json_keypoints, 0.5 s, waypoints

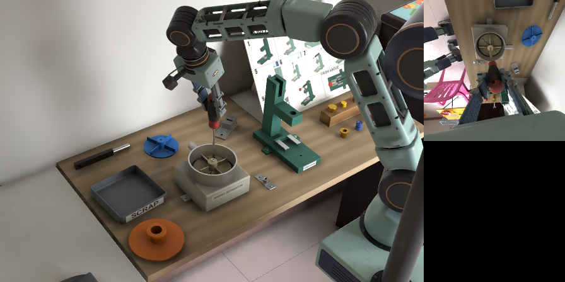R 512 145 1054, 7 -37 -93, 97 25 -2, 32. Base. Camera -466 935 1949, 61 -49 -63, -61 -79 3
{"arm": {"points": [502.8, 189.3, 1165.5, 486.5, 139.0, 1054.7, 536.9, 151.8, 1053.7]}, "base": [0.0, 0.0, 0.000]}

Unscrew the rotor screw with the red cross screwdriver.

{"arm": {"points": [546.7, 170.1, 1164.8, 505.8, 149.6, 1053.3, 519.9, 133.8, 1053.1]}, "base": [0.0, -0.2, 0.000]}
